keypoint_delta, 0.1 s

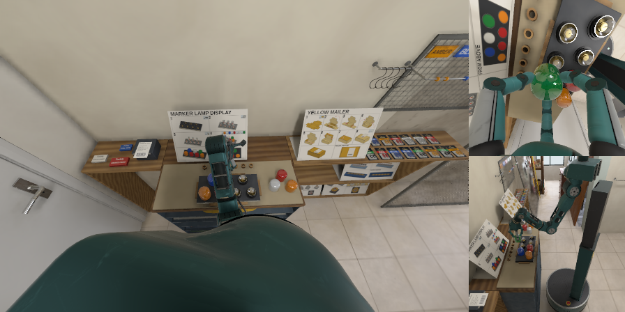R -48 633 392, -1 100 1, -16 1 -99, 48, tips 0 -33 152, 28 16 152, -27 16 151. Base. Head 25 55. Camera 801, 0 82 57, 100 0 0

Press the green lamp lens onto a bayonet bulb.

R551503490506501482499500513t500531485i462478475m535480478 B500500500 E500500
